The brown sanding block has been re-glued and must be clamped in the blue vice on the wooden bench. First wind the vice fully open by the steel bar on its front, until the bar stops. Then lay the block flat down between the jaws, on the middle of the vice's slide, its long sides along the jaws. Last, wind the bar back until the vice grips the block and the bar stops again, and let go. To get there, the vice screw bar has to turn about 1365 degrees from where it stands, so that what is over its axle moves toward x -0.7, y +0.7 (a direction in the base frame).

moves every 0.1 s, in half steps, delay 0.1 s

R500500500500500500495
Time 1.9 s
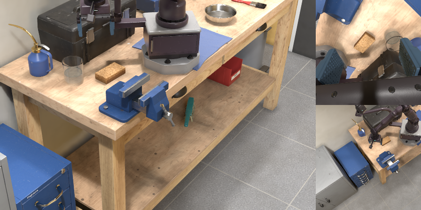C536 R455716643500600500401500486094e502639695

R511504495494506499500
R529512486485516496489
R554524476473528493500
R577532467463540490488
R591536459461548486500
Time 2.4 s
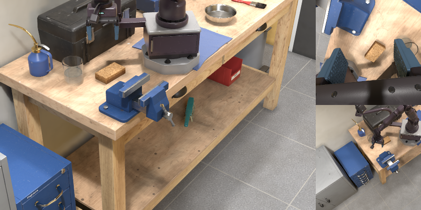C536 R463720639503599485400503501068e504638697

R595534454462550485489
R595534454468550486500
R593534455472550488488
R592534453475546489500
R592532453477544492489
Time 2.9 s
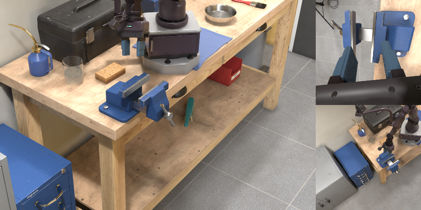C536 R489730627499589455412521542043e512635700

R580528460481538494500
R561520468487528495500
R547516473490522497500
R546514475492520499489
R557520469488526501500
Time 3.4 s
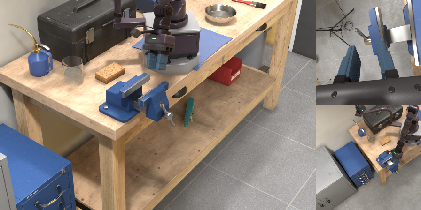C536 R507737618488582444429532563022e519637692

R572528460484536502494
R576542462482544506500e591542445
R566552475483550510496e588554444
R553560489482556513500
R544564493479558515500
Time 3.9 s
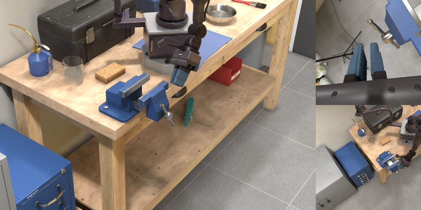C536 R524747610461572443455539580011e541646679

R538564495476558517500
R535560494473558517496
R533556494469558515500
R528552495468556513495
R522548496468556511500
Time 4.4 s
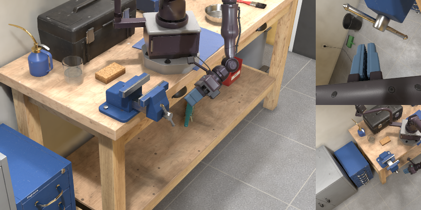C536 R534763608424551459494557582000e561671665

R518546497467556509500
R500542497469558508500
R482538498472560505500
R473532500478552504500
R474524501485540503500
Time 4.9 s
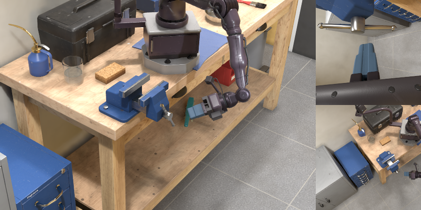C536 R533776608407537498530579554000e563700655

R483514500491524501500
R492504499496510501500
R499500498
hold
hold
hold
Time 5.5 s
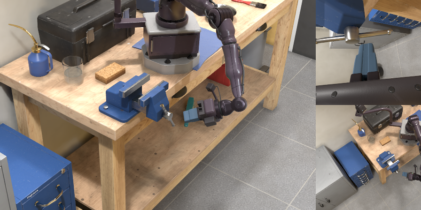C536 R531778608407536507535581547000e560705653

R488500511
R475502523
R466506532
R467514529e504488502
R469534512
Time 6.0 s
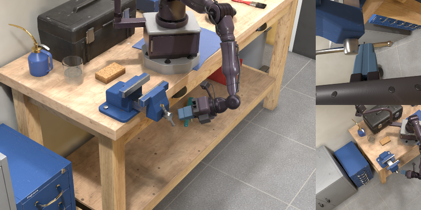C536 R526779613407536507535581547000e560701653

R472552488
R463554455
R453538431
R438504417
R436462418
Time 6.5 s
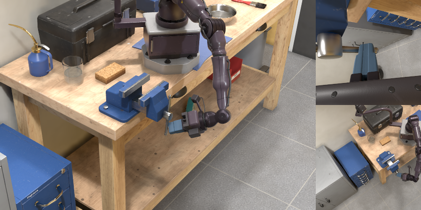C536 R517789604407536507535581547000e554714650

R450420440
R473390473
R504384516e528376515
R531402557
R553456588
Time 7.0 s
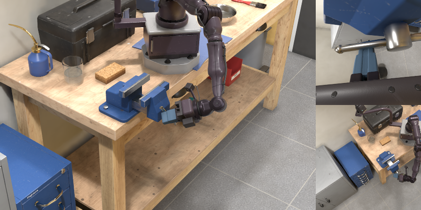C536 R513768598407537506535581547000e550701648

R560508600
R553572578
R530610538
R499624491
R465604451
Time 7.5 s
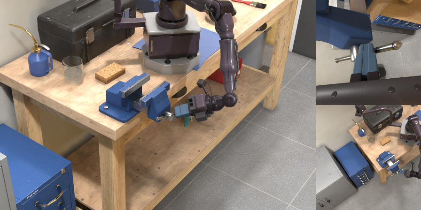C536 R524780612407535506534582547000e560699654

R440546420
R430496413
R438444427
R456406453e485436489
R488386494
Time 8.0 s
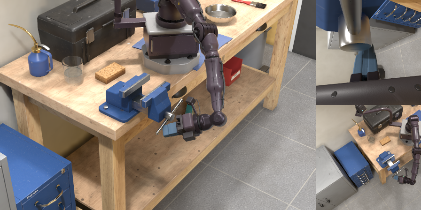C536 R513782595407537508536581547000e548717648

R513386532
R542428573
R558476598
R556538592
R544594562
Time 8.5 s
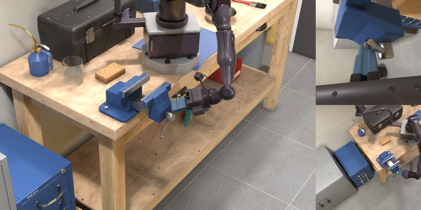C536 R523768610407536506534582546000e559692654

R512620513e509604491
R484624474
R449574433
R433526413
R432470416
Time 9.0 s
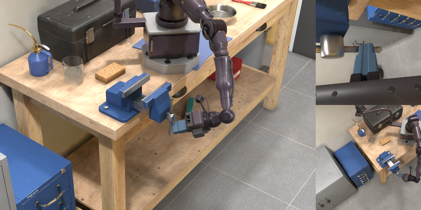C536 R520788602407535507534581547000e556715651

R443426435
R473394473
R497380507e525370507
R528404553e547372528
R553446588
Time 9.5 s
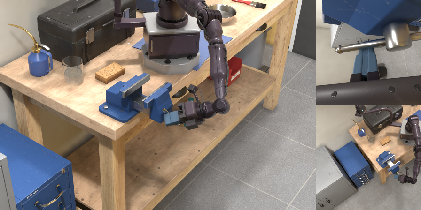C536 R515768595408538506536581547000e550704648

R560506597
R554566582
R530608538
R504626502
R472604461
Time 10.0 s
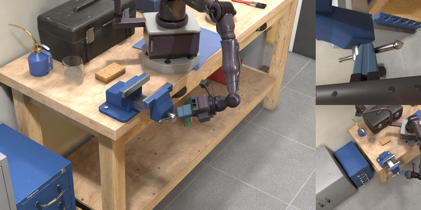C536 R526779610407535505533582547000e561700654

R446556428
R433508417
R433462420
R450420445
R474388474e506396491
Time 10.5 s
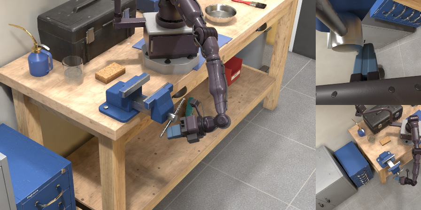C536 R515784593407536508535581547000e548721649

R506388518e534368510
R532406558e548370529
R546452581
R546488581
R540520560
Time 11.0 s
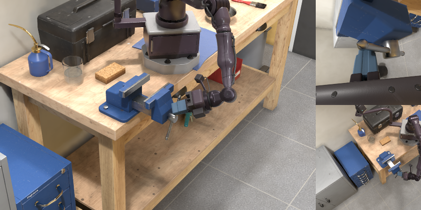C536 R522765603407537505535581546000e556694652

R529532543
R517532527
R512530521
R507522513
R504516509
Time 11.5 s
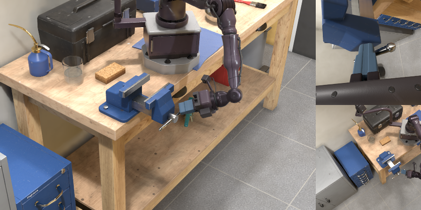C536 R527771611407536506534582547000e561696655

R505514506
hold
hold
R513500508508488497500
R519488513513474498500
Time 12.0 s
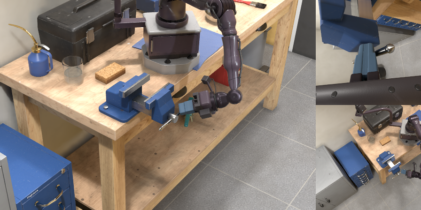C536 R528771611406535503532581549000e562695655

R522482521522460499500
R521476522527450503500
R519484530532446504500e531448544
R517490534535446504500
R514494537537446503500
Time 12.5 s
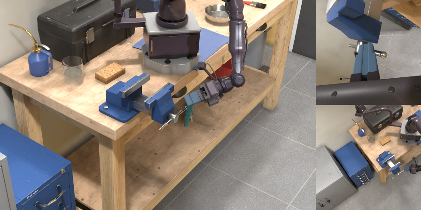C536 R532767618410536474505567574000e568684663

R511494539538448502510
R505496541540450501506
R493498542542454497500
R475502545547458493507
R459504546549462489514
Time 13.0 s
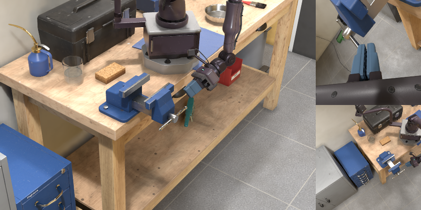C536 R533766629429551451466536587002e569671672

R451506548550466484500
R446506551551468478508
R441506552547472473500
R440506553543478471509
R437506553541484471500
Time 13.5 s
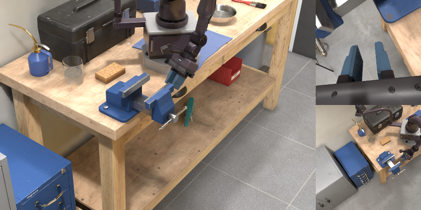C536 R519768642456582463443506582032e553656673

R434506552535488470509
R433508551531490471500
R432508549527492473510
R429506549522496476500
R426504551518498477511
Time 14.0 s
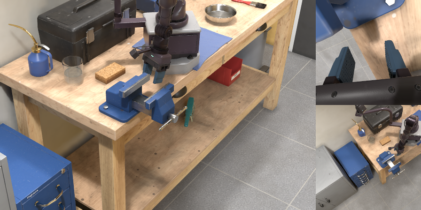C536 R501770656483598488436498577052e521648672

R421504552517496476500
R415504553516496478511
R412504556516492481500
R410504557514486482509
R409506558516482484500
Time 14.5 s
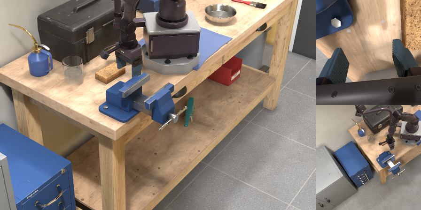C536 R479771671503600503431500572082e494649680

R412508556515482487500e455524505
R429506546511488492500e473522493
R449504532506496498500e484516492
R472504515503500500500
R491502504
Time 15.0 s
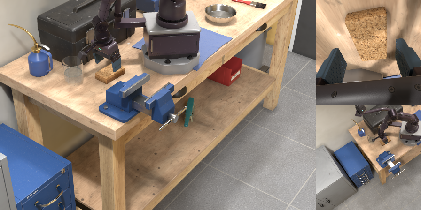C536 R460772683512598513423501564083e482655683

hold
hold
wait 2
R503514500
R506532501500500500497e489524478
R508542504
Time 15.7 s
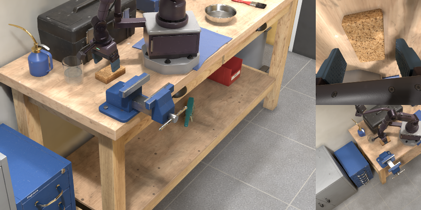C536 R460773683511598513423500564083e481655683

R506544505500500500495
R503536505
R502526503500500500497
R501516502
R501508502
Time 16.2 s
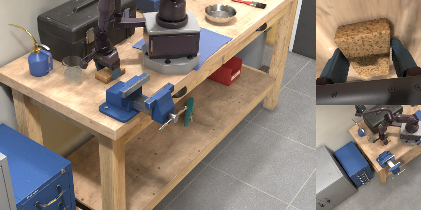C536 R461783684512598513424500564072e476663679

hold
R500502500
R500500500500500500460
R500500500500500500460
R500500500500500500490
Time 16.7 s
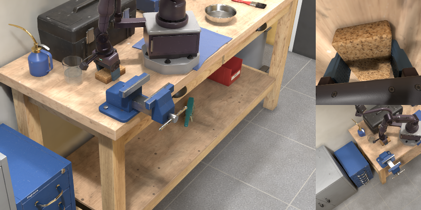C536 R462785684511598513424500564062e475664679

R500500500500500500490
R500500500500500500490
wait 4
R506482498495510503500e514482502
R514466495491522504500e525466511
R529470486490540503500e525466514
R548484478488556501500e519476509
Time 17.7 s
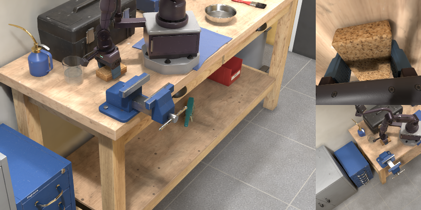C536 R463781683510599509429501570061e478660680

R562494473490562500500e517484503
R566498472495564496500e513490501
R568500471498566494500e510494497
R571502469501566494500e513496491
R572504466504566495500e521502478
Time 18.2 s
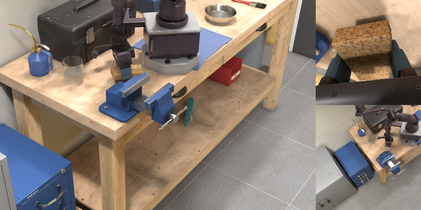C536 R479779676513599496478507597061e482656680

R568510468508562494500
R548520478507548493500
R523528488506532491500
R505522494504516495500
R500512497502506499512
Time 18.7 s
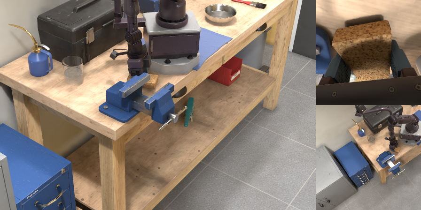C536 R493783670516599495526501597061e485660673

hold
hold
hold
R503500500
R513500498504500509500
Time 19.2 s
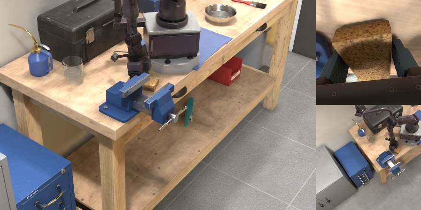C536 R493785669516599495529500596073e484662672

R523502494507500520500
R526502491507498527500
R527500490508500529500
R535496490509500533500
R539496489511500536500
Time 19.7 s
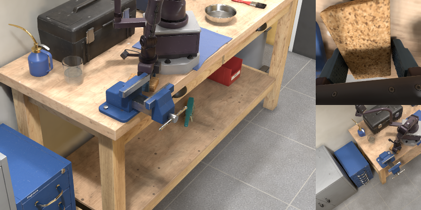C536 R500785668496600502529500596073e511662659

R541498488511500539500
R535498490509500533500
R523498494505498521500
R510500497504500509460
R503500498501500502460
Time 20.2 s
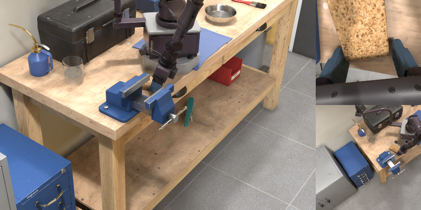C536 R508784665469594509529500596073e546667660

R502500499500500500460
R500500500500500500490
R500500500500500500490
R500500500500500500490
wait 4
R500486500500498500500
R498470501500496500500
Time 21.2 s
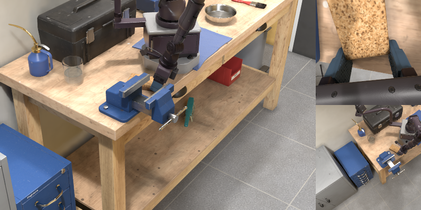C536 R508784665469594510529500596061e546666660

R498452501500494500500
R500438500500492500500e467432551
R501422492498488501500e447416570
R504412485500486503500e437414587
R512412479501478504500
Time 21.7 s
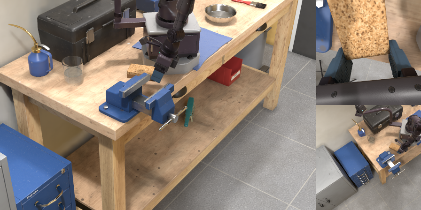C536 R508770665468595507522501598061e539651671

R525420473499466506500
R537438466499456506500
R547454459499448506500
R547462452497444507500
R540468446497444507500
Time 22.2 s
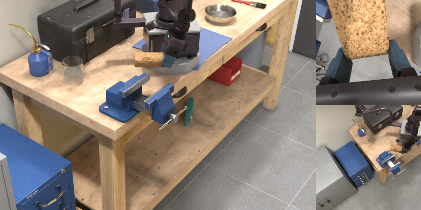C536 R516751657464593494489502599061e531638692

R517484451497446507500
R491500457497446507500
R473510463497446507500
R468514466498448504500
R474522474498460504500
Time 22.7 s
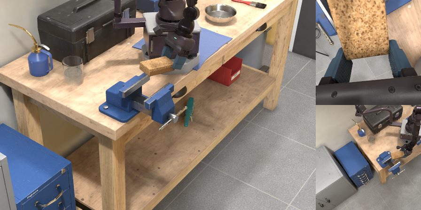C536 R518748644466590473441501580061e531637692

R484528484498474504500
R489530491500480503500
R490532493500482503500
R492538496500488503500
R498542497498494501500
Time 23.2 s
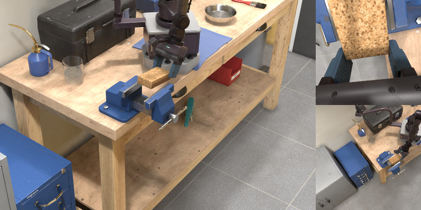C536 R513755640472589465421500562061e532641683

R502528499
R502510499
hold
hold
R498514497498500501500
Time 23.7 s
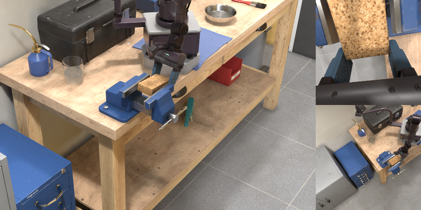C536 R513761639473589463420500560061e529645676

R496528491497500502500
R491532487490498507500
R487530482485498510500
R487528482485500510500
R488522484487500509500
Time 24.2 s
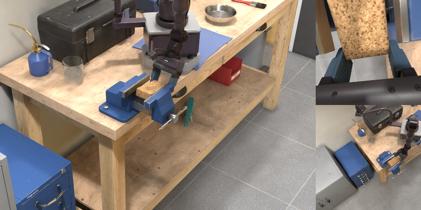C536 R511768637469585458419500559061e526652668

R491516487490500507500
R493512490494500505500
R495506494495500503500
R497504495497500502500
hold
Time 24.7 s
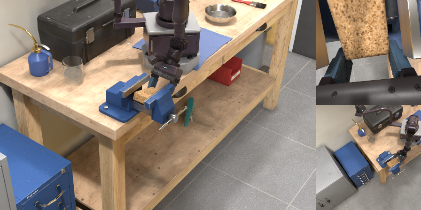C536 R508772633464579451419500559061e526658661

hold
hold
R500500500500500500510
R500500500500500500507
hold
hold
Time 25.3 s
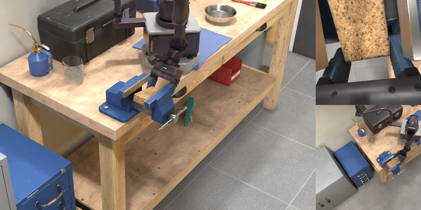C536 R508772633463579450420500560066e526659661

R503500505
R510498515
R519494526503500498500
R520486525508500494500
R516486518511500492500
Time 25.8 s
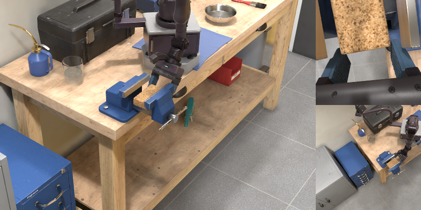C536 R510771636464579451420500559068e527658662

R509492513513500491500
R505498506511500492500
R501498502
hold
hold
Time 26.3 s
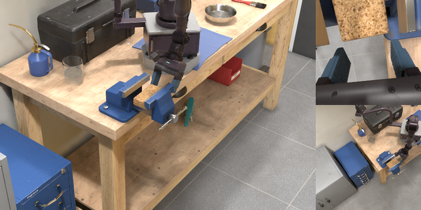C536 R513769639469586459420500559068e527653666

R500500500500500500476
hold
hold
hold
R497500495
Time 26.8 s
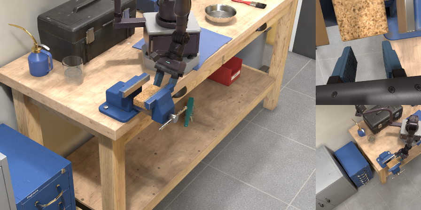C536 R513769639469586459420500559044e527653667

R492500489
R487500485
R487500485
R490500485
R492500489
